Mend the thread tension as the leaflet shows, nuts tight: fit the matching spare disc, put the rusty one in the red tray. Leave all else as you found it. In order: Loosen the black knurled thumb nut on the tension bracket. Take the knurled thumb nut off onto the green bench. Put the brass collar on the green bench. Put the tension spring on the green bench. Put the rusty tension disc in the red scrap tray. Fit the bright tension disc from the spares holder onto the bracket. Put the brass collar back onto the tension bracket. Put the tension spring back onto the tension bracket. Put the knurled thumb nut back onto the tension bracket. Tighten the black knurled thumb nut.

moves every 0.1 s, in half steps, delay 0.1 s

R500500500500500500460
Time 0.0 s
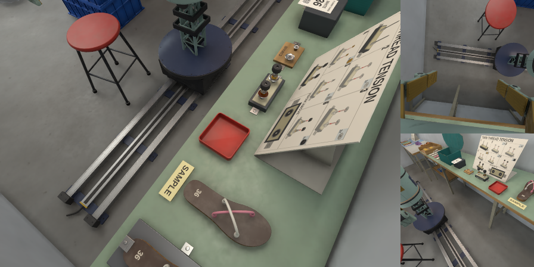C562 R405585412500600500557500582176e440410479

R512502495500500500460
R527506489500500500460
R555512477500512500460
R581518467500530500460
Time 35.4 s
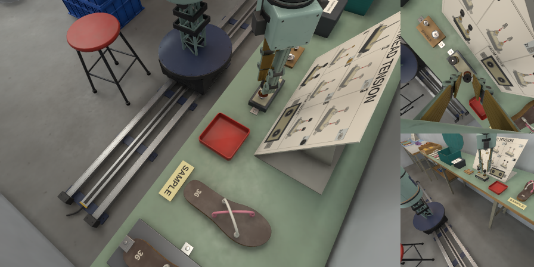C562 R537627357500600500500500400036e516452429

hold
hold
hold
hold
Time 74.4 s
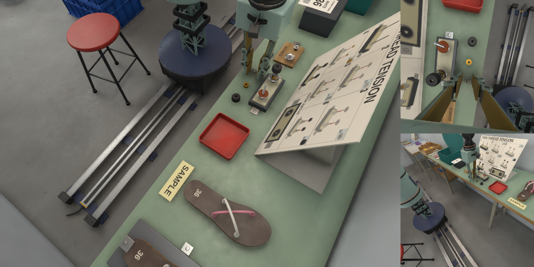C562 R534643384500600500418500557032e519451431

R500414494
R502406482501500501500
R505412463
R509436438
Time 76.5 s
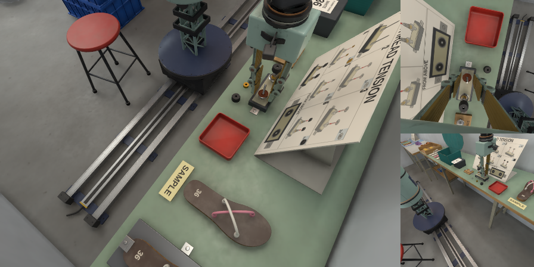C562 R537637357500600500418500557041e517458425

hold
hold
hold
hold
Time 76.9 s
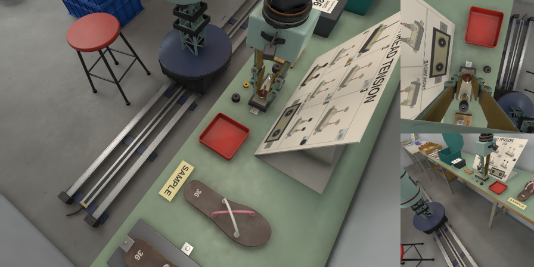C562 R537637357500600500418500557029e517458425

R500500500500500500493
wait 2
R500482500500500500504
R500460500
R500434500
R497426497
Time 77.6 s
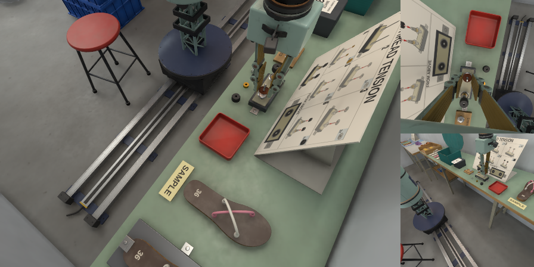C562 R537629357500600499418501557029e516452429

R484434485
R466452469
R446472446
R431484433
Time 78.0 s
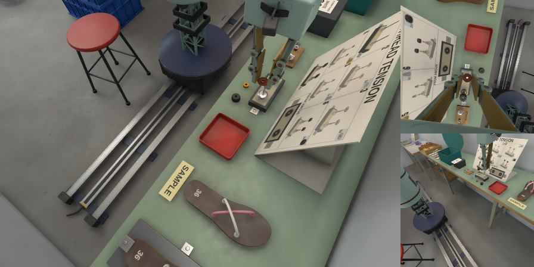C562 R531618351500600500418500557029e510448430

R425496425
R425506425
R427524428
R434542436
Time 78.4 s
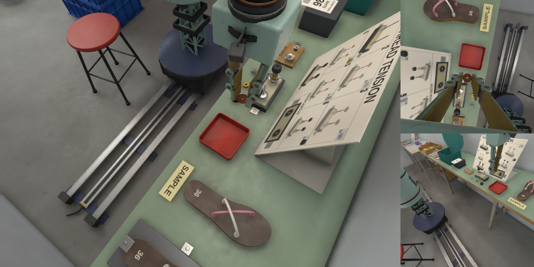C562 R515619336501600502418499557029e500457422

R449564449
R465574464
R480570481
R490554492
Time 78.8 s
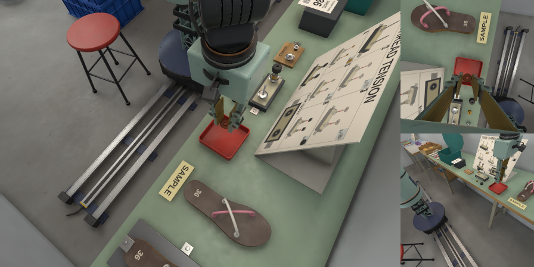C562 R507633327500600502418499557029e496469413

R497534497
R500522500
hold
R501502501
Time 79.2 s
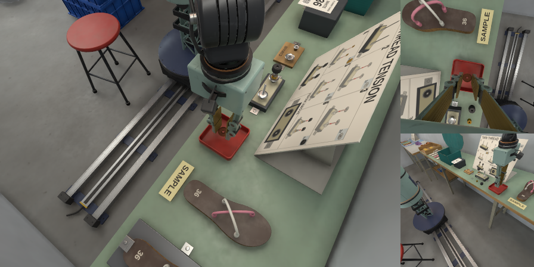C562 R506638327500600500418500557029e496472412

hold
hold
R500512500
R500522500
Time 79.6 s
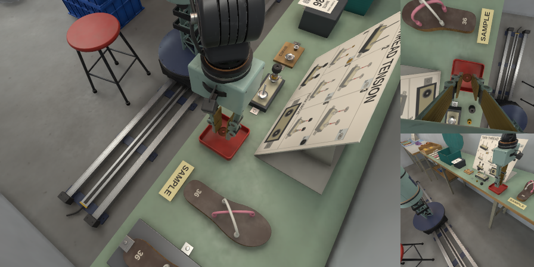C562 R506638327500600500418500557029e496472412

R499530499
R500526500
R500522500
R500518500
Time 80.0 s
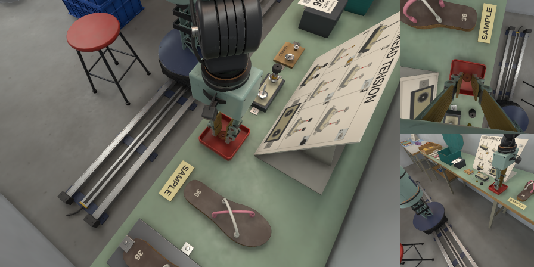C562 R506644327500600500418500557029e496476410

R500510500
R500508500500500500510
R499502501500500500509
hold
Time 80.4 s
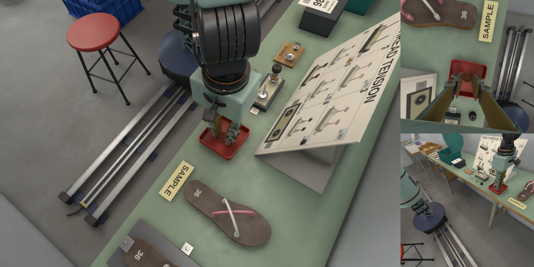C562 R506646327500600500418500557029e496477409

hold
hold
hold
R500482500
R503460500500500500504
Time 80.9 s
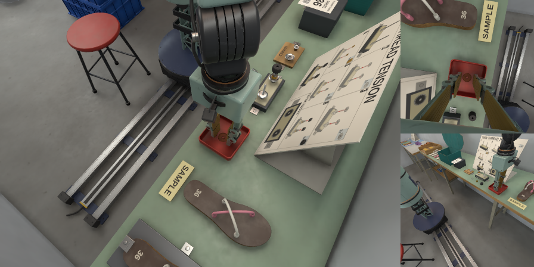C562 R506646327500600500418500557038e496477409

R503430503
R507416507
R517410519
R529418536
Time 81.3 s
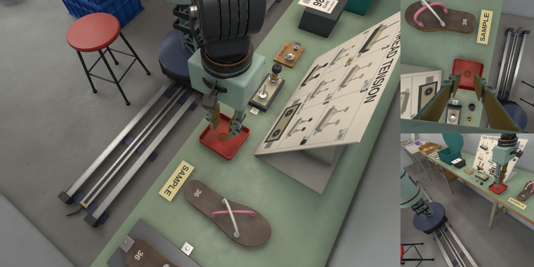C562 R507631328500600499418500557042e497464416

R545442553
R556466565
R564488574
R565498578
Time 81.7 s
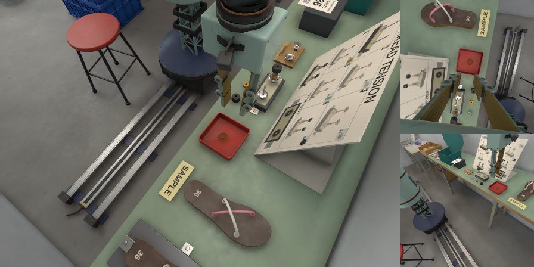C562 R517620340500600499418501557042e503452426

R567500580
R567500577
R565500578
R567502577
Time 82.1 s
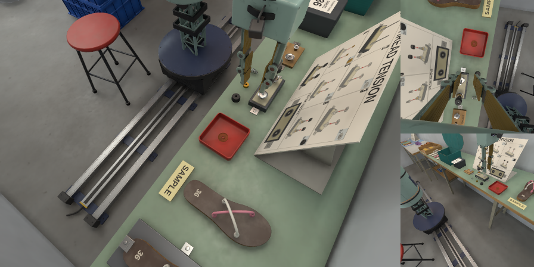C562 R530619354499600499418500557042e510447432

R567500577
R565500578
R565500578
R567500580
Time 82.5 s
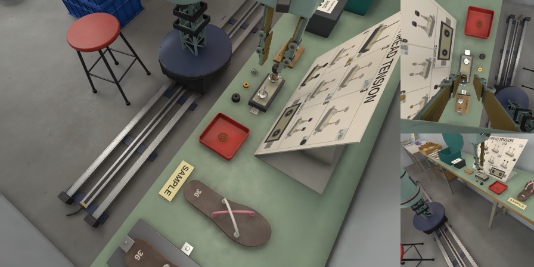C562 R545620373499600499418500557042e522440442

R568504579
R565508576
R557528567
R547550555
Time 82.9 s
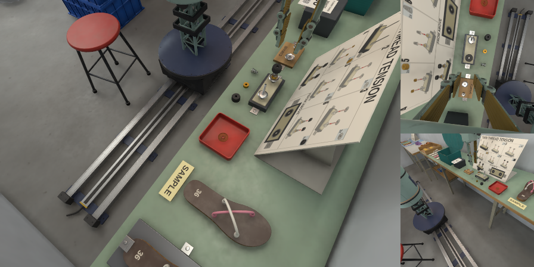C562 R559621389499600499418500557042e533438448

R531560537
R519556521
R507546510
R503536503
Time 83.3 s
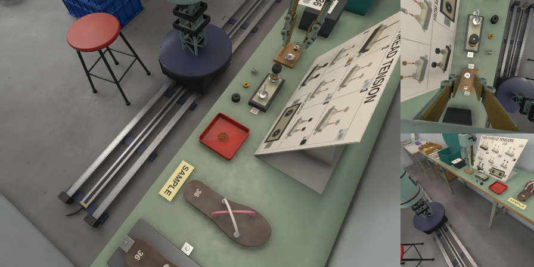C562 R565633396499600500418499557042e539445445

R499522501
R500514500
R500506500
hold
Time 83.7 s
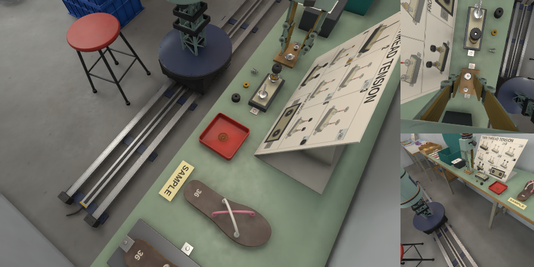C562 R565637397500600500418500557042e540447443

hold
R499510501
R496520501
R496522501
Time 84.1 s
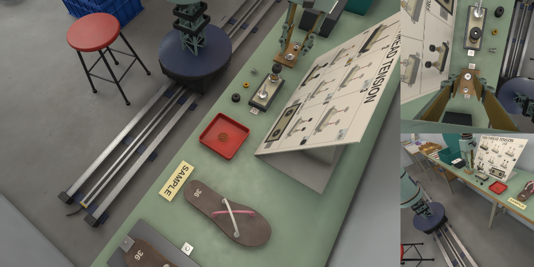C562 R565638397500600500418500557042e540448443

R499518501
R500514500
hold
R500502500
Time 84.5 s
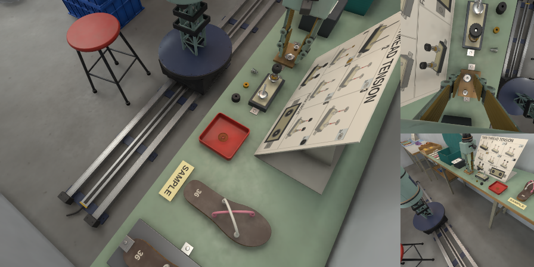C562 R565642397500600500418500557042e541451441

R500500500499500499482
hold
hold
hold
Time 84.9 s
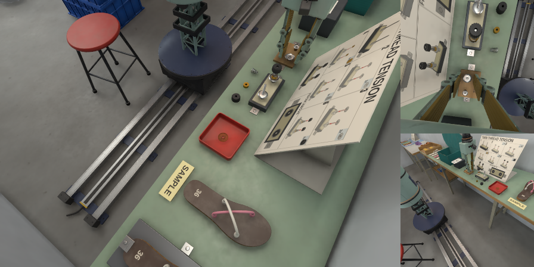C562 R565642397500600500418500557035e541451440

hold
hold
R500500500500500500493
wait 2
R500482500500500500504
R500460500
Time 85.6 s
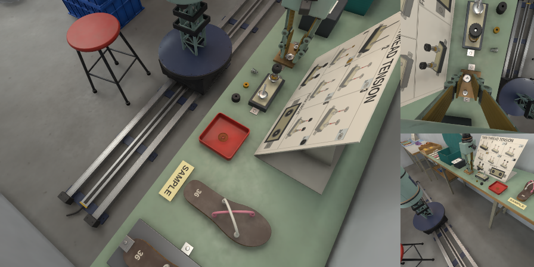C562 R565642397500600500418500557029e541451440

R497432497
R495416491501500501500
R487408479
R476414465
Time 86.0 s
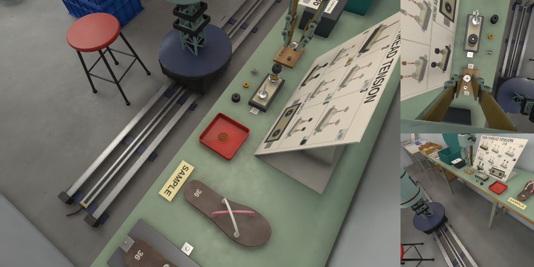C562 R563625395500600499418501557029e535439449

R462438446
R453462430
R446486419
R443496416
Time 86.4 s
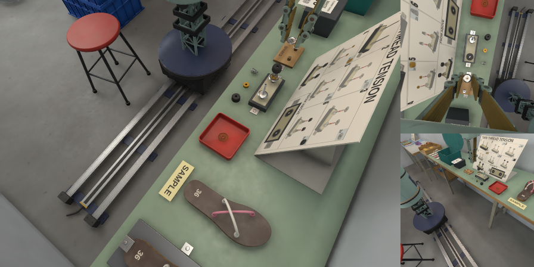C562 R556615384500600501418500557029e527435449

R439502415
R441506416
R443512419
R450522427
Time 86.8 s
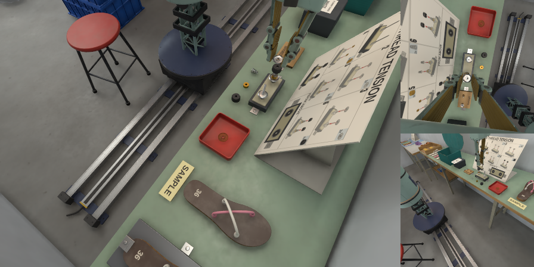C562 R543615366501600502418500557029e519441440

R466534450
R482542474
R493536490
R497526497
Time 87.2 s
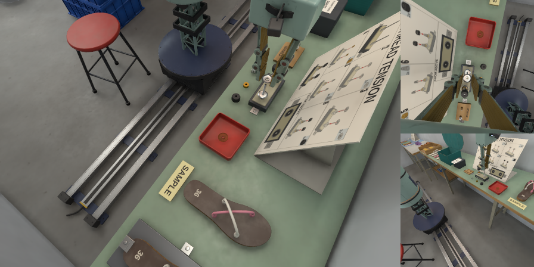C562 R537622357500600501418500557029e515449431

R501518501
R501514501
R500510500
R500508500
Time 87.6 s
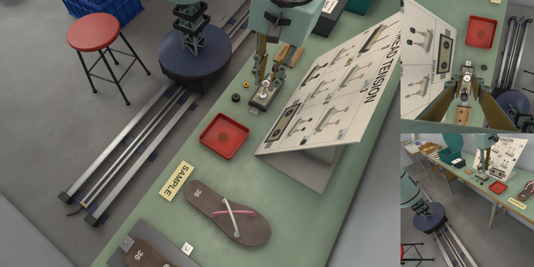C562 R537626357500600500418500557029e516451430

R500506500
hold
hold
R500514500
R500528500
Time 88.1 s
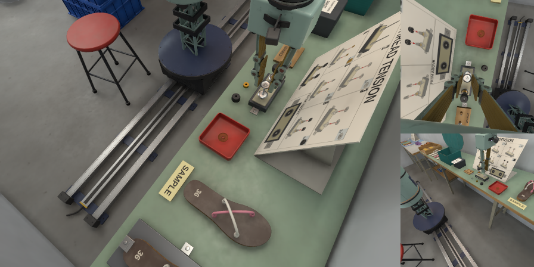C562 R537627357500600500418500557029e516452429

R500536500
R500532500
R500526500
R500522500
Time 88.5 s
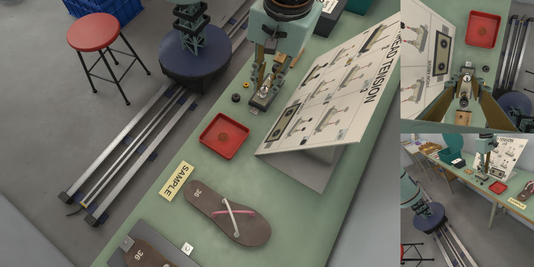C562 R537633357500600500418500557029e516456426

R500514500
R500508500500500500511
R500504500
hold
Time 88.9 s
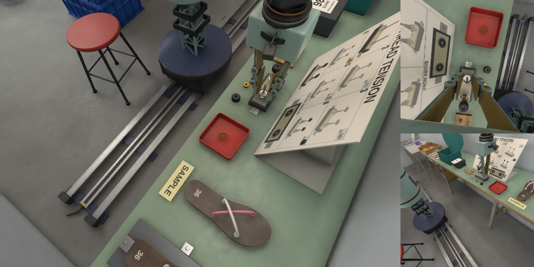C562 R537637357500600500418500557029e517458425

hold
hold
hold
R500480500500500500492
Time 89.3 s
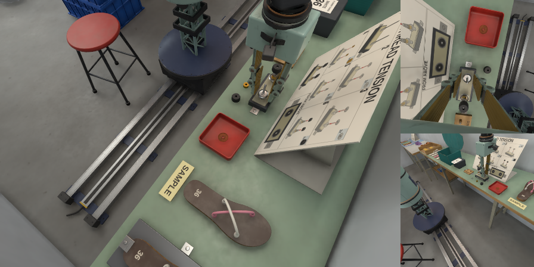C562 R537637357500600500418500557040e517458425

R500458500500502500500
R499442501500512500500
R498440504500522500500
R491446517500530500500
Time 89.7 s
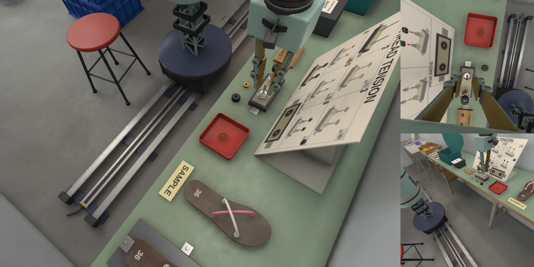C562 R537626357500600499423501564032e515451430

R481458530500534500500
R472476544503536500500
R471492548503536500500
R472514547503536500500
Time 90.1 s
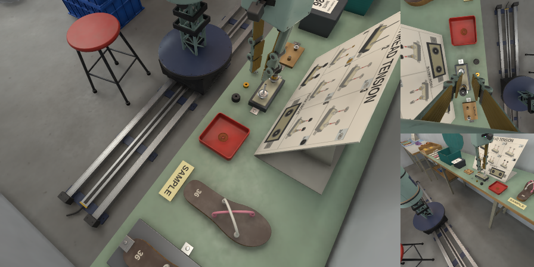C562 R532620365500600499442501581032e512442436

R475532541503536500500
R481546530503536500500
R489554521501536501500
R494558514501536501500
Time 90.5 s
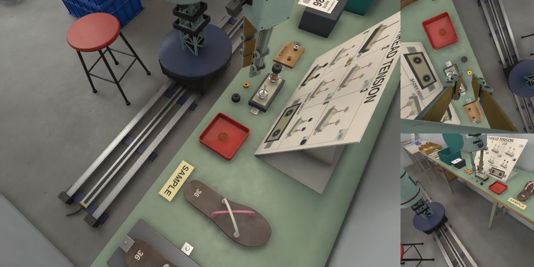C562 R528627372501600499463501593032e511443435

R497556508501532501500
R497546503500520500500
R499536501
R499524501
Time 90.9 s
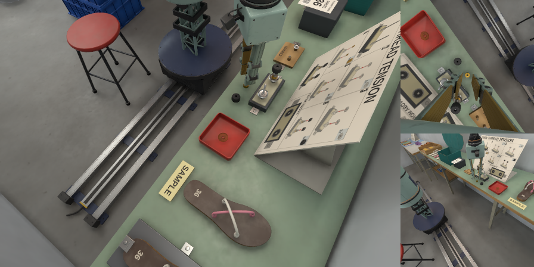C562 R527639373500600500481500598032e512450429

R500514500
R500506500
hold
hold
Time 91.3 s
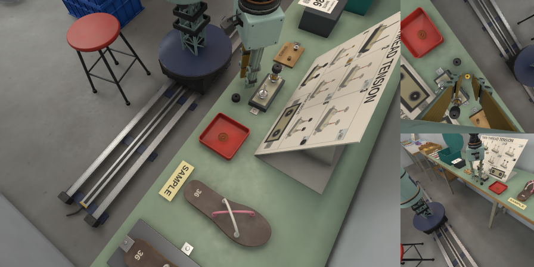C562 R527641373500600500481500598032e512453427

R500510500
R500520500
R500526500
R500520500
R500512500
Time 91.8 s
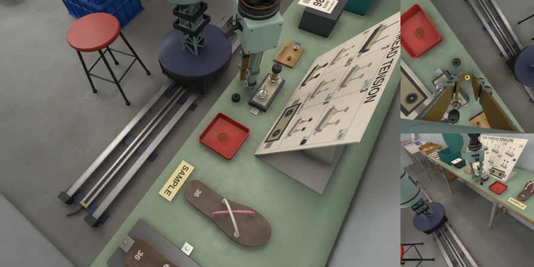C562 R527645373500600500481500598032e513456425

R500508500
hold
R500502500
R500500500500500500479
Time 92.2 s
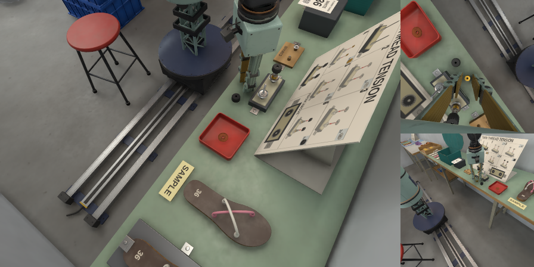C562 R527647373500600500481500598032e513457425

hold
hold
hold
hold
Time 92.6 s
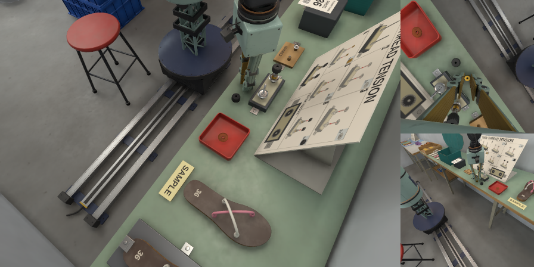C562 R527647373500600500481500598017e513457425

hold
hold
R500500500500500500490
hold
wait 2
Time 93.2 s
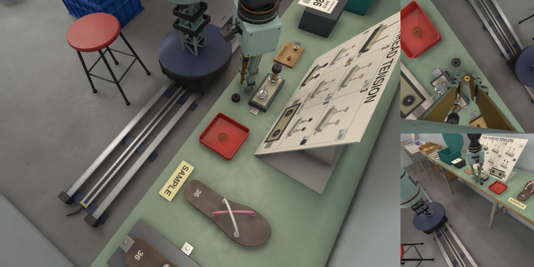C562 R527647373500600500481500598017e513457425

hold
R500482500
R500460500
R500430500
R500412497
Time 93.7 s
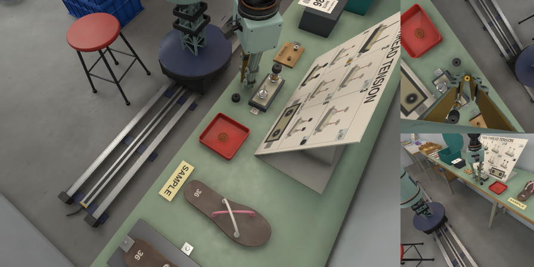C562 R527641373500600499481501598016e512451429

R505400493
R511402485
R519420470
R528442456
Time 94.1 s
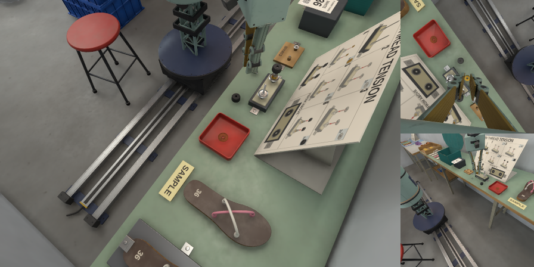C562 R528621371500600499481501598016e510439438

R537478442
R540506437
R531530448
R517540471
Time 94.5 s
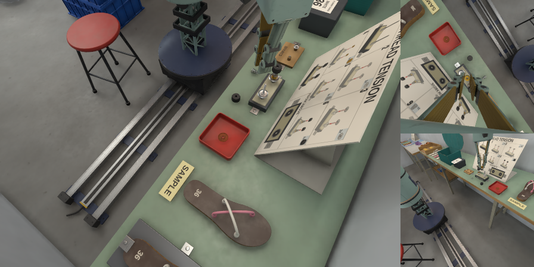C562 R536617359499600501481499598016e514446433

R506536489
R503528497
R500520500
R500516500
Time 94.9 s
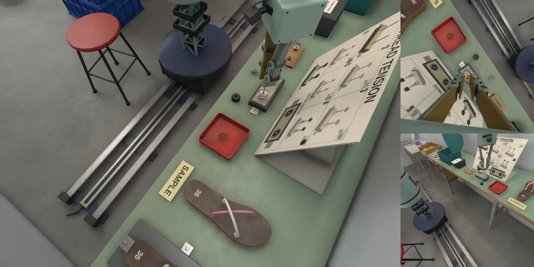C562 R537624357500600500481500598016e515450431

R500512500
R500508500
hold
hold
